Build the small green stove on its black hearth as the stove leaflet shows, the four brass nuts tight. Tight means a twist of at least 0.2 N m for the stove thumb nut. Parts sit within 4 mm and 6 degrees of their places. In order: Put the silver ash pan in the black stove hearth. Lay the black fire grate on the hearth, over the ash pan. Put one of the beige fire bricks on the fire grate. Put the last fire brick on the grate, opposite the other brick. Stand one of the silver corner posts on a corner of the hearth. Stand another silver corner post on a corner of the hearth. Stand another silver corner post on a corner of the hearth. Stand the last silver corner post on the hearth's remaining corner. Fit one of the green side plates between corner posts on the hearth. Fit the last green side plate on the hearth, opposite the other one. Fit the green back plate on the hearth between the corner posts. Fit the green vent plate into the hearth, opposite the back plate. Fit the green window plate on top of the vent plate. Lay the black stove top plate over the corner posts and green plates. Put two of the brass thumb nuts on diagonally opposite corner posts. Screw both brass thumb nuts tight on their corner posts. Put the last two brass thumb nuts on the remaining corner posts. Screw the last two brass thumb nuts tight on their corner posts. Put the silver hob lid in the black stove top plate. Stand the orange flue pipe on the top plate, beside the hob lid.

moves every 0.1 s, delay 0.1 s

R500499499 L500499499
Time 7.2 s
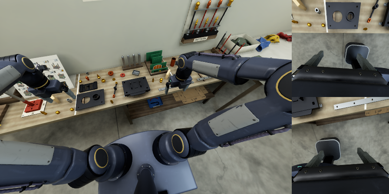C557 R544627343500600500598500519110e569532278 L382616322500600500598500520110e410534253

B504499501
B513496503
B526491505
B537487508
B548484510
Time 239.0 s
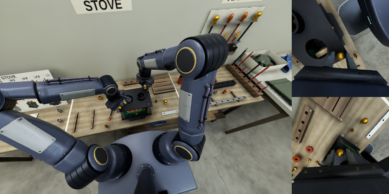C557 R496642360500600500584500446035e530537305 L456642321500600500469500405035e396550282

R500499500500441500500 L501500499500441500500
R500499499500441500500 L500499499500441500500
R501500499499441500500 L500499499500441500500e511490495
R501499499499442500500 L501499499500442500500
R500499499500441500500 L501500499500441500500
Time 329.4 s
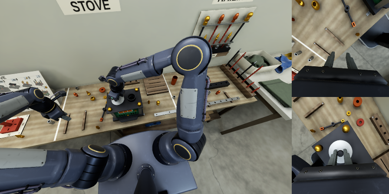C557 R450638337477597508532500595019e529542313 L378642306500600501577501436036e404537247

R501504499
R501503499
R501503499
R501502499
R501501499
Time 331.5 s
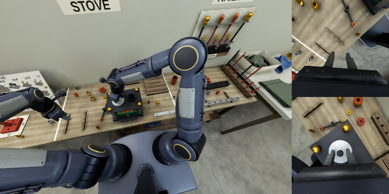C557 R450640337477597508532500595036e528542313 L378642306500600501577501436036e404537247

R511477505500500499500
R520473512499501499532
R533478521499501498500
R544489527
R550499531499501497500
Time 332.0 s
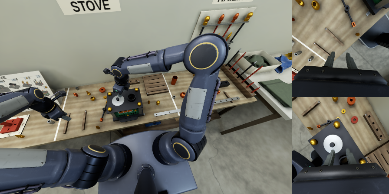C557 R460629344479598508533500595043e537540311 L378642306500600501577501436036e404537247

R551505533499501497500
R551509533499501497500
R552511533499501497500
R552512533499501497500
R551512532499501497500
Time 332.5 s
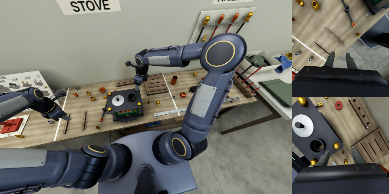C557 R488634362484599506534500594068e550541313 L378642306500600501577501436036e404537247

R552513533499501497500
R550512532499501497500
R550512532500501497500
R551512532500501497500
R552513533499501497500
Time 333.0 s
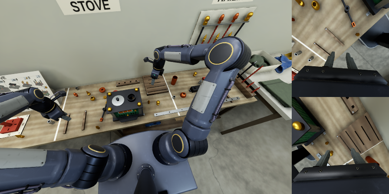C557 R516641380490599504536500593068e559546318 L378642306500600501577501436036e404537247

R550512532499501497500
R551512532499501497500
R551512532500501497500
R551513533500501496500
R550514533499501497500
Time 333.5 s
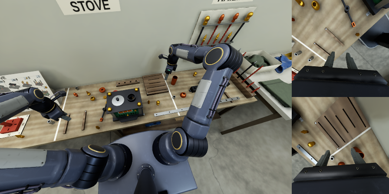C557 R544648398495600502537500593068e565556326 L378642306500600501577501436036e403537247

R547516530499501497500
R541520525500501497500
R530524519
R519526512500500499500
R509521506
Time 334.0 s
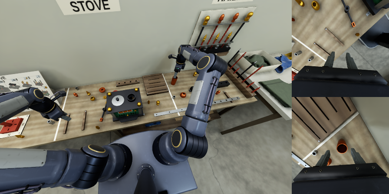C557 R565659411499600500539501592068e568572337 L378642306500600501577501436036e403537247

R503515501
R500506499
hold
hold
R499499499
hold
